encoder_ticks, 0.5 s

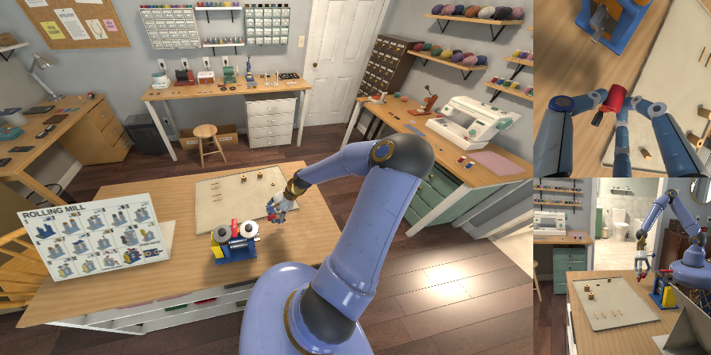R joints 48 37 45 124 0 28 -15, 446 38 100, 6 43 -90, 99 6 10, 13, tips 0 -31 146, 4 4 144, -6 3 145. Torso joints 578. Base. Camera 20 137 784, 69 -12 -72, -17 -98 0
2599,2474,2560,3456,2052,2372,1875,13,0,-31,146,4,4,144,-6,3,145,578,0,0,2048

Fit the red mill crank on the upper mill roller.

2845,2654,2688,3551,2085,2361,1706,17,0,-7,136,-18,-11,125,16,-13,126,579,0,0,2048
